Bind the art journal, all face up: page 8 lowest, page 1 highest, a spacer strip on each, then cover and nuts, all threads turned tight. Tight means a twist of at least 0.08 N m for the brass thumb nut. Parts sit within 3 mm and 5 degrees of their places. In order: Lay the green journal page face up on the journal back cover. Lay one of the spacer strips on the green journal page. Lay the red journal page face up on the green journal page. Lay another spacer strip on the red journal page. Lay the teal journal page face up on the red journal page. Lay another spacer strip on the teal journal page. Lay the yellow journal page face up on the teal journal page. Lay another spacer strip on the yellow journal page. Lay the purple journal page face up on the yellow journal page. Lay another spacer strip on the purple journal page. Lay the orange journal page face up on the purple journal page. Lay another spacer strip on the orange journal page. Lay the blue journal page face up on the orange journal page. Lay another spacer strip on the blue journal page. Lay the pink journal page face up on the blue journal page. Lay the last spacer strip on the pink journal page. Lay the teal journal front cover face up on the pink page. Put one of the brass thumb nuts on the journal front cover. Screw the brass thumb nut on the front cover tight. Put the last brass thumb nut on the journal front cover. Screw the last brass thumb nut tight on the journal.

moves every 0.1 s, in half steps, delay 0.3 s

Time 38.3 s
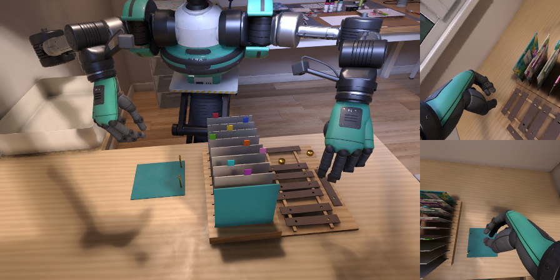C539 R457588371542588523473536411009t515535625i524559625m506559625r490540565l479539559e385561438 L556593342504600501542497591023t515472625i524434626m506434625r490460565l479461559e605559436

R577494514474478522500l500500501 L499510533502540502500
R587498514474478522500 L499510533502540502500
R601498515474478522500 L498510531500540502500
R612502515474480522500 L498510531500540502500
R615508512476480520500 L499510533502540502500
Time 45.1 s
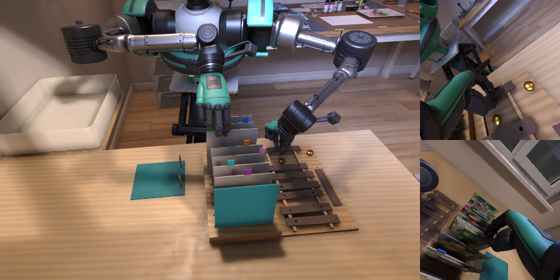C539 R498590375501599487505487401000t515541624i523553625m506553625r491540559l479539554e412551423 L553634402499600499506499400017t515468624i524436625m507436625r491460558l479460553e605571436

R387482489505504497500r500501499l500501499
R393488486512508491500
R417494483522514487500 Lr500499499l500499499
R443500484527518482500r500501499l500501499
R464502483529520482500
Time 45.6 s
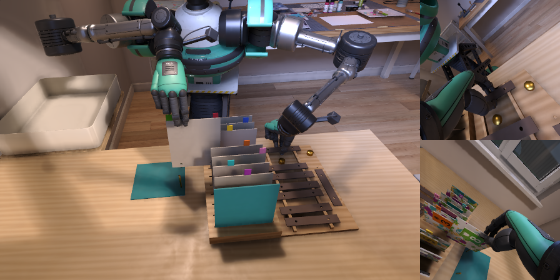C539 R471584373504599491502490400000t515541624i523553625m506553625r490541557l479540552e390552434 L552634402499600499506499400017t515468624i524436625m507436625r490459557l478459551e605571436

R468502484529520482500 L500498500
R468502484529520482500r500502499l500501499 L500484500
R466506487528522480500 L502464500
R467508489526522480500 L506434501500498500500
R467510491526522480500 L509410502500496500500
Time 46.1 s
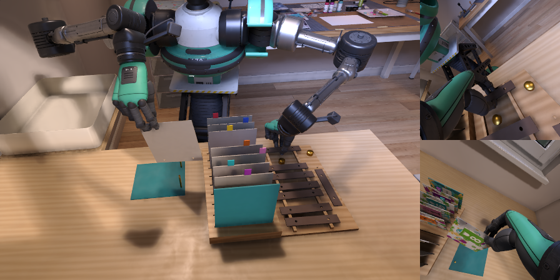C539 R461584370519598511488513402000t515541624i523553625m506553625r490542556l478541551e387555437 L552634402499600499506499400017t515468624i524436625m507436625r490458556l478458551e605571437

R468514495526522480500 L509392502498488498500
R467518497526522478500 L506386501498480498500
R465520499524524478500 L500382500497470497500e506468509
R465522499524524478500 L491386496497464495500e500470500
R465524501524522478500 L473402487497460495500e491476486
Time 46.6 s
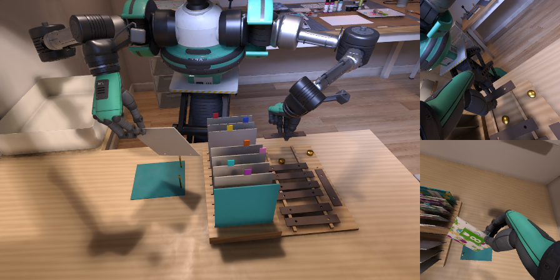C539 R453586368540588527474539412000t515541624i523553625m506553625r490543556l478542550e385559438 L554613402499600498512498401017t515468624i524436625m507436625r490458556l478458551e608566440

R466524503524522478500 L455426479497460495500e482478473
R469528507524524478500 L432452468497458495500
R469530509524524478500 L415472459497458495500
R472534512526524478500 L404490453495460495500
R472534514526522478500 L397498449495460495500
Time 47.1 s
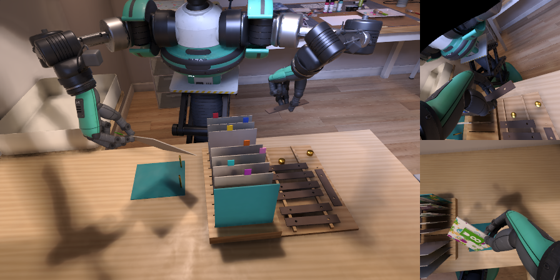C539 R446592369562571534467562429000t515541624i523553625m506553625r490543556l478542550e381564442 L548589400504600496542494409017t515468624i524436625m507436625r490458556l478458551e605559435

R475536516524522478500 L393500447495458495500e443484445
R475538516524524478500 L393502447495458495500e437482446
R476536520524524478500 L394500447493460495500e437482452
R478536521524522480500 L394502447493460495500e433486455
R482534522524522480500 L394500447493458495500e430482460
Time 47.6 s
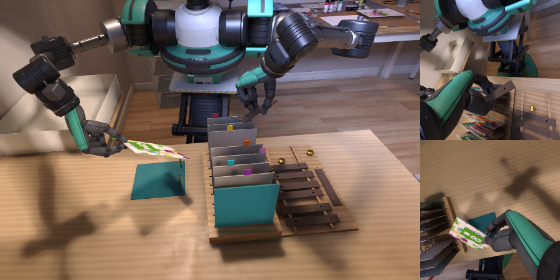C539 R439600372580550532469581451000t515541624i523553625m506553624r490543556l478542550e376570448 L523587387511599496571489431017t515468624i524436625m507436625r490458556l478458551e591556421

R485536526524522480500 L395504449493458495500
R487534527522522479500 L404512453493460495500
R489534527522520479500 L417526458493460495500
R489534527522520481500 L438544468493462497500
R491532526522520481500 L456560477493462497500e482510492
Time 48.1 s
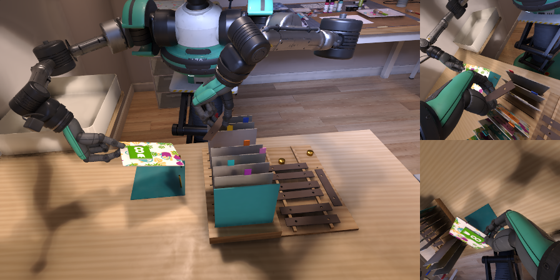C539 R435608377593528522477594475000t515541624i523553625m506553624r490543556l478542550e372575456 L497587374517598497590483460017t515468624i524436625m507436625r490458556l478458551e572552410

R491532526521520481500 L474578485493464497500e500512498
R493530524517516484500 L486586493493466495500
R495526515510510492500 L495582497495472497500
R499526506t501514495m500495498 L498566498496476499500
R500518500 L500540498498486498500
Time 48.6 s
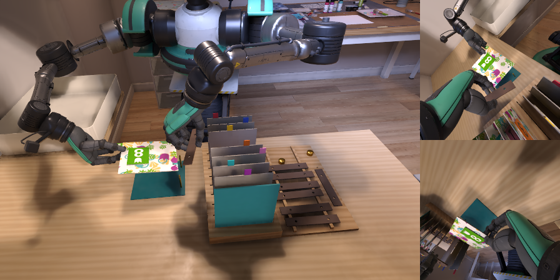C539 R433616383599509508491600497000t515541624i523553625m506553624r490543556l478542550e368579464 L485600367522598499597479493017t515468624i524436625m507436625r490458556l478458551e567555408

R500508500500500500500
hold
R500500502
hold
hold
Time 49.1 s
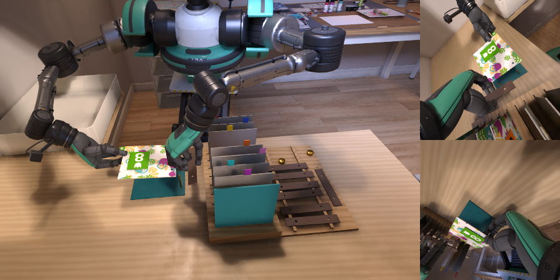C539 R432621385600506505494600500000t515541624i523553625m506553625r490543556l478542550e368580465 L484612367524597501597476507017t515468624i524436625m507436625r490458556l478458551e568558408

R510504500500500498500
R520508500
R525510501502502498500t501515494i498491496m500494497
R520508500
R512510499
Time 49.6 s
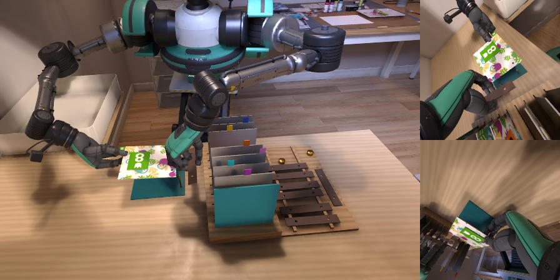C539 R434621385600505505495600500000t515541624i523553625m506553625r490543556l478542550e369581464 L484612367523597501597477506017t515468624i524436625m507436625r490458556l478458551e568558408

R504510501
R500510502
R500508500e500496498
R500508500
R500506500
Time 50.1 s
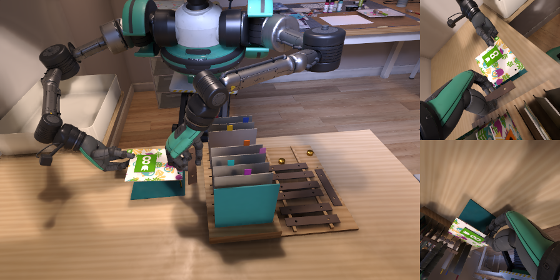C539 R437624385600505505495600501000t515541624i523552625m507553625r490543556l478542550e369582464 L484612367523597501597477506017t515468624i524436625m507436625r490458556l478458551e568558408

R500508500
R500508500
R500508500
R500506500500500502500
R500504500499500504500
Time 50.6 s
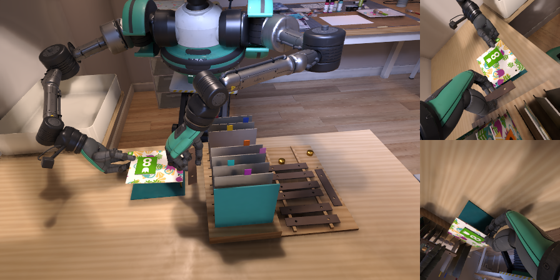C539 R437626384600505505495600501000t515541624i523552625m507553625r490543556l478542550e369582463 L484612367523597501597477506017t515468624i524436625m507436625r490458556l478458551e568558408

R500500502499500506500
R502500502498500511500t502515494i498492497
R502500500499500513500
R502502500499500516500
R502504502500500518500
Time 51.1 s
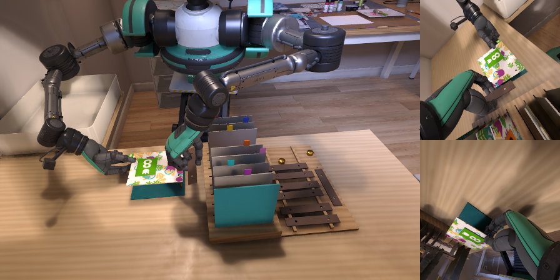C539 R437628385599509505491600501000t515541624i523552625m507553625r490543556l478542550e369581463 L484612367523597501597477506017t515468624i524436625m507436625r490458556l478458551e568558408

R504506501499500523500
R504506501497500523500
R502504502497500525500
R500506502499500523500
R500502500499500515500m499492496
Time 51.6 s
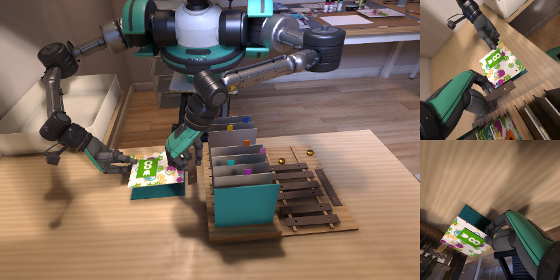C539 R438629384597524504476597500000t515541624i523553625m507554625r490543556l478542550e369579462 L484612367523597501597477506017t515468624i524436625m507436625r490458556l478458551e568558408

hold
R500500500
hold
hold
hold
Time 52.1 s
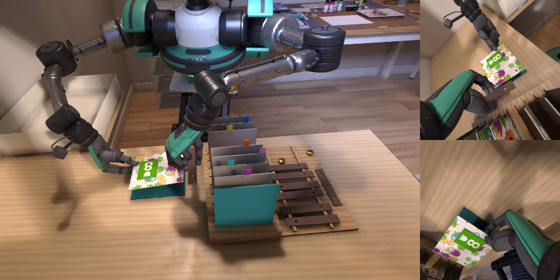C539 R438631385593536504464593499000t515541624i524553626m507554625r490543556l478542550e370578461 L484612367523597501597477506017t515468624i524436625m507436625r490458556l478458551e568558408

R500496500500500492500
R500494500503500483500
R498492500501500477500
R498492500501500475500t503513495
R496494501501500477500 Lt503486496m499507498r500499500
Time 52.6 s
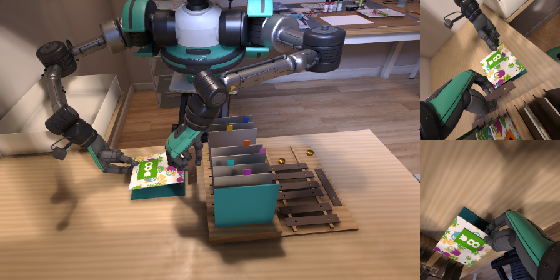C539 R438630385595531504469595500000t515541624i524553626m507554625r490543556l478542550e369579461 L484612367523597501597477506017t515468624i524436625m507436625r490458556l478458551e568558408

R498494500502500479500
R498494500502500481500
R498496500501500485500
R498496500500500490500
R500498500500500492500
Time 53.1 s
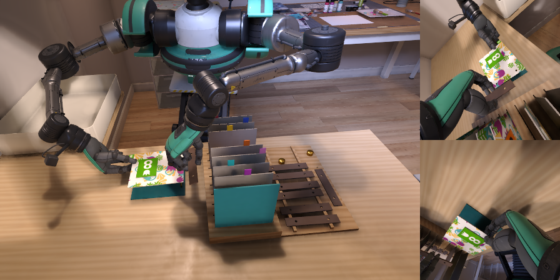C539 R437628385599512505488599501000t516541624i524553626m507553625r490543556l478542550e369581463 L484612367523597501597477506017t517468624i524436625m506437625r490457556l478458551e568558408

R500496500501500494500 Lt500485495i499508497
R500494500
R500492500500500498500
R500490500
R500490502
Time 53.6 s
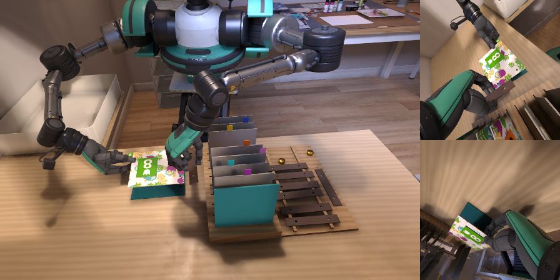C539 R437627384600505505495600501000t516541624i524553626m507553625r490543556l478542550e370582463 L484612367523597501597477506017t516468624i524436625m506436625r490457556l478458551e568558408

R500490502
R500490500
R500488500
R500488500
R498490500
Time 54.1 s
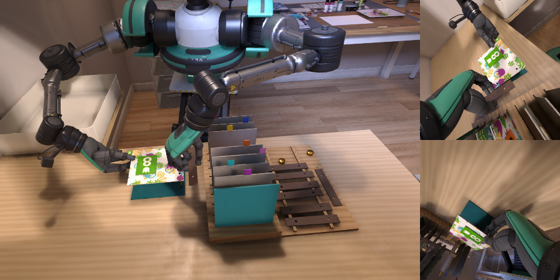C539 R437625385600505504495600501000t516541624i524553626m507553625r490543556l478542550e369582464 L484612367523597501597477506017t516468624i524436625m506436625r490457556l478458551e568558408

R492490502
R486490501
R480486500
R478484501
R482488500498502500500
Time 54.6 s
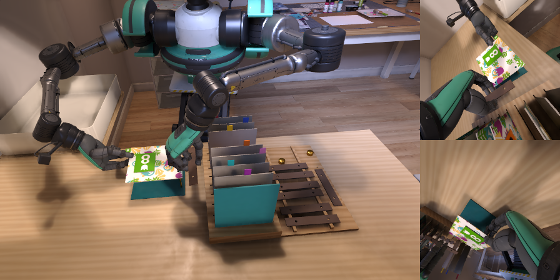C539 R436622385600505504495600501000t516541624i524553626m507553625r490543556l478542550e369581464 L484612367523597501597477506017t516468624i524436625m506436625r490457556l478458551e568558408

R490494500
hold
hold
hold
R513504501496500501500
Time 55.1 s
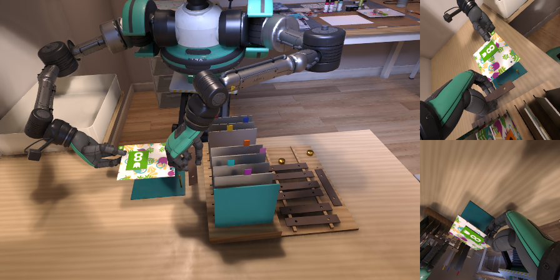C539 R432620385600505503495600500000t516541624i524553626m507553625r490543556l478542550e368580466 L484612367523597501597477506017t516468624i524436625m506436625r490457556l478458551e568558408

R523508503493500504500
R528510504493500506500t501514495m499494497e498494500
R523508501495502505500
R513508501497502503500
R504510501
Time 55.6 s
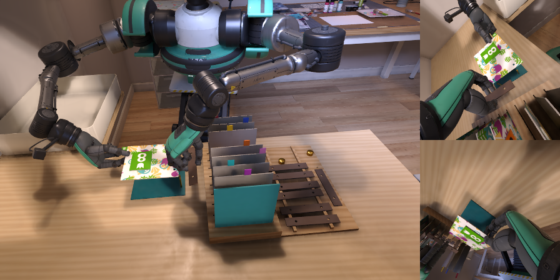C539 R436622385600507503493600497000t516541624i524553626m507553625r490543556l478542550e368580466 L484612367523597501597477506017t516468624i524436625m506436625r490457556l478458551e568558408

R500510502
R500508500
R500506500
hold
hold
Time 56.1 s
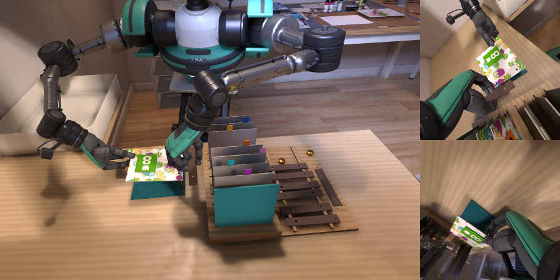C539 R437624385600509502492600495000t516541624i523553625m506553625r490543556l478542550e368580466 L484612367523597501597477506017t516468624i524436625m506436625r490457556l478458551e568558408

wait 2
R500504500502500498500
R500508500503500495500
R500512500503500495500
R500510500
R500508500500500500500
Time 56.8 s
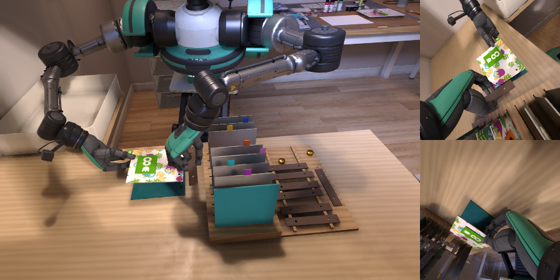C539 R437625385600507502493600496000t516541624i523553625m506553625r490543556l478542550e368581465 L484612367523597501597477506017t516468624i524436625m506436625r490457556l478458551e568558408

R500504500498500502500
R500502502499500504500
R500502502499500506500
R500502500500500510500
R502502500501500512500
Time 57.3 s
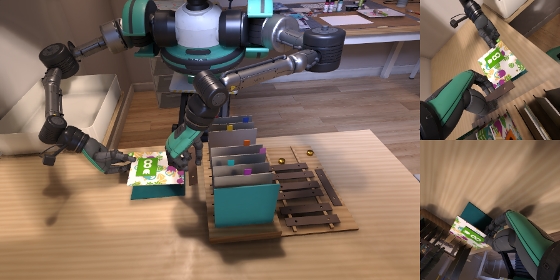C539 R437627385600507503493600496000t516541624i523553625m506553625r490543556l478542550e368581465 L484612367523597501597477506017t516468624i524436625m506436625r490457556l478458551e568558408

R502502502499500515500
R502504502498500519500
R502504502498500521500 Lt500485496m500507497
R504504499499500523500
R504506499499500525500
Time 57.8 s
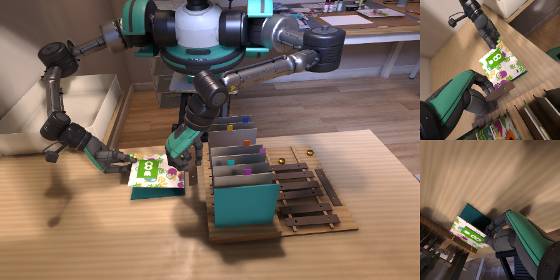C539 R437629385598519503481598496000t515541624i523553625m506553625r490543556l478542550e368580464 L484612367523597501597477506017t516468624i524436625m506436625r490457556l478458551e568558408

R502506500499500523500
R500504502499500515500
hold
hold
R500498500
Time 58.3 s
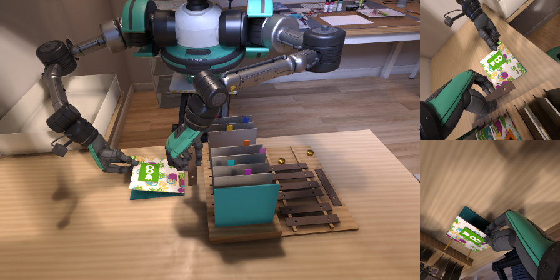C539 R438631385593536502464593495000t515541624i523553625m506553625r490543556l478542550e369578462 L484612367523597501597477506017t515469624i524437625m507436625r490457556l478458551e568558408

hold
hold
hold
Lt502485495i499506499m499508497
R502498502
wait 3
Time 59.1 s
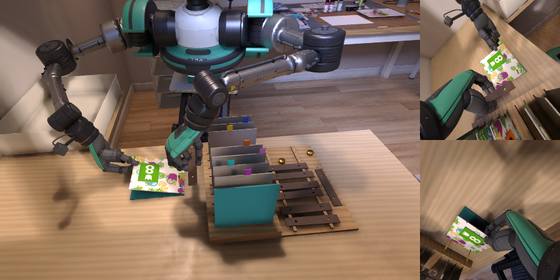C539 R438631385593537503464593495000t515541624i523553625m506553625r490543556l478542550e369578462 L484612367523597501597477506017t515468624i524436625m506436625r490457556l478458551e568558408

R500502500498500511500t501507498i499496499m499497499
R500506500497500523500t501500500i500499500m500499500
R502508502496500528500t500499500i500501500m500501500
R502510502496500528500t500498500i500501500m500502500 L500500502500500502500
R502508502497500523500i500502499m500502499 L492502512499500506500
R500506500498500519500t500498500i500503500m500503500 L482504522499500513500
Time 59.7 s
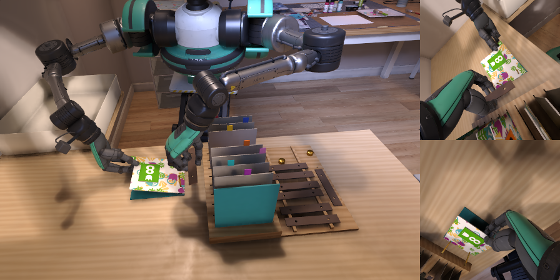C539 R438632385589546502455589494000t516539624i524554626m506553625r490543556l478542550e369577461 L484612367523597501597477506017t515468624i524436625m506436625r490457556l478458551e568558408

R494502499t500495500i500506499m500504500r500498504l500499503 L469506537498500519500
R484498499m500504500 L459510548497500525500e524512509
R467490499500500502500t500497500i500502500r500498507l501498506 L456512552498500527500
R456480497m500501500l501499503 L461512547497500525500i499508498
R459456490504500507500 L476516530499500516500
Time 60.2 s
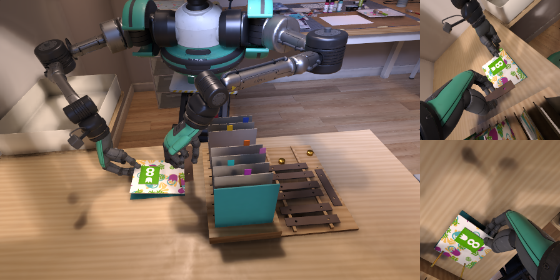C539 R437634385581558501442581492008t515535624i524559625m506558625r490542558l478541552e370576459 L479613372514599499599486507017t515468624i524436625m506436625r490457556l478458551e572560409

R470434484505500513500r500500502l500500502 L490520512
R482428481505500515500r500500502 L498516502500500502500
R488440484505502513500 L502508500
R494464491r500500502l500500502
hold
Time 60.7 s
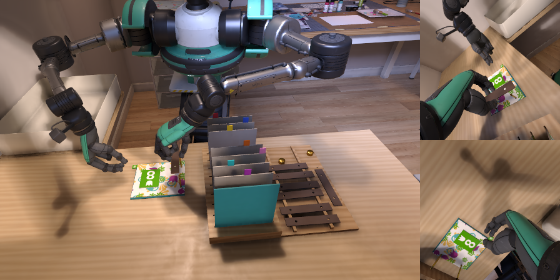C539 R428624383577563502437577494011t515534624i524560626m506560625r490541564l478540557e370572459 L472617380499600498600501507017t515469624i524436625m506436625r490457556l478458551e574564410

hold
hold
hold
L506512499500502500500
L510522500502504502500
L510526500
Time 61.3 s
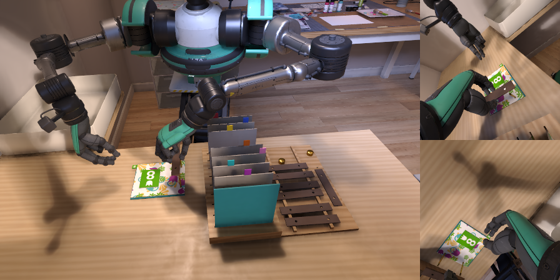C539 R427618381575567503433575496011t515534624i524560626m506560625r490541566l478540559e370570457 L472618380499600498600501507017t515469624i524436625m506436625r490457556l478458551e574564410

L504520499
L500516500
L498514500
L500510500
L500508500
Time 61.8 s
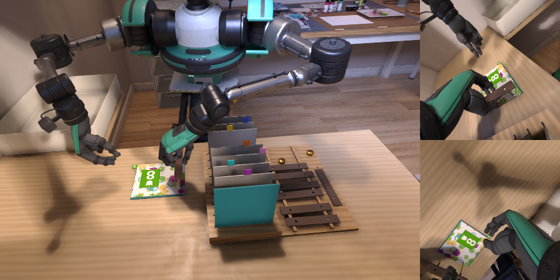C539 R427618381575567503433575496011t515534624i524560626m506560625r490541566l478540559e370570457 L474623379499600499600502505017t515469624i524436625m506436625r490457556l478458551e575567411

L500508500
L498510500
L500508500
L502504500
hold
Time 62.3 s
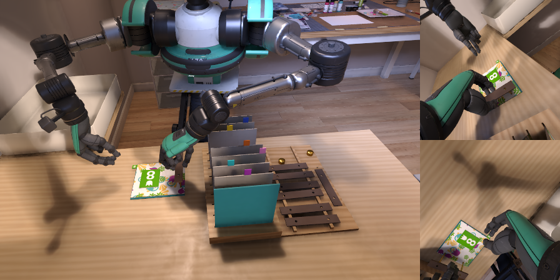C539 R427618381575567503433575496011t515534624i524560626m506560625r490541566l478540559e370570457 L473626379499600499600502505017t515469624i524437625m506437625r490457556l478458551e575568411

L502504502
L503504503
L501504504
L498504502
L498500498e495492497
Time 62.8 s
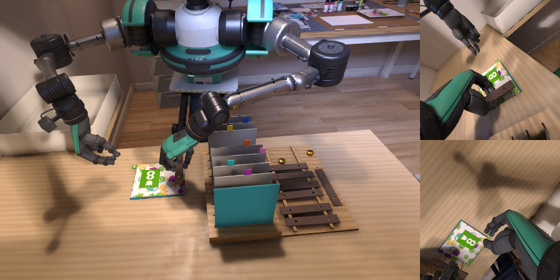C539 R427618381575567503434575496011t515534624i524560626m506560625r490541566l478540559e370570457 L474627379499600499600502505017t515469624i524437625m506437625r490457556l478458551e575569411

Re500492500 L498500498
hold
hold
hold
L500506500501500494500
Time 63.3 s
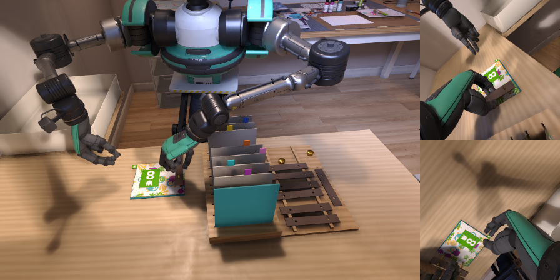C539 R427618381575567503433575496011t515534624i524560626m506560625r490541566l478540559e370569457 L473627379499600499600502505017t515469624i524437625m506437625r490457556l478458551e575567411

L500514500501500487500
L498522500500500482500
L496526499500500482500t501486496m500506497
L496524501501500484500
L498522500502500489500
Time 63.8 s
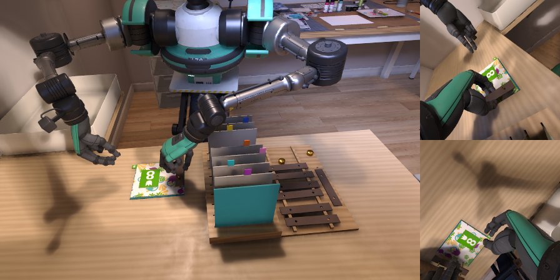C539 R427618381575567503433575496011t515534624i524560626m506560625r490541566l478540559e370569457 L473631379508600500600492505017t515469624i524437625m506437625r490457556l478458551e571567409

hold
L500504500500500498500
hold
hold
Lt501490497i499506498m500505498
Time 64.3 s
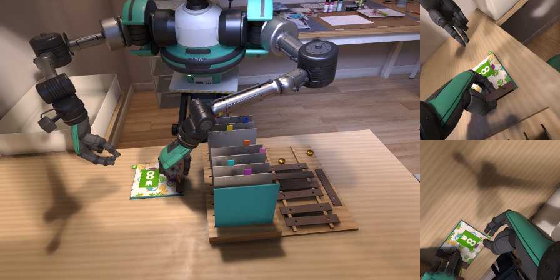C539 R427618381575567503433575496011t515534624i524560626m506560625r490541566l478540559e370569457 L473634379514599501599486505017t515469624i524437625m506436625r490457556l478458551e567567407

Lt500497499i500502499m500502499
Lt500501500i500499500m500499500
Lt500501500i500498500m500498500
Lt500501500i500498500m500498500
Lt500502500i500497500m500497500
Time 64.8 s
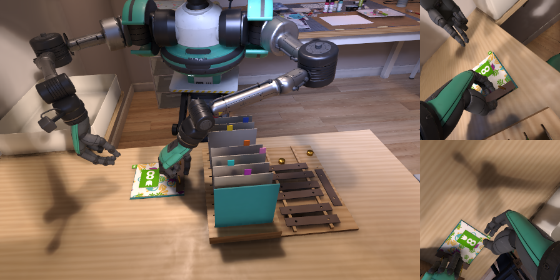C539 R427618381575567503434575496011t515534624i524560626m506560625r490541566l478540559e370569457 L473634379514599500599486505019t515470624i524436625m507436625r490457556l478458551e567567407

Lt500503500i500497500
Lt500502500i500496500m500499500
R502498502500498500500
R509494504497494503500
R520486506493488506500 Li500498501
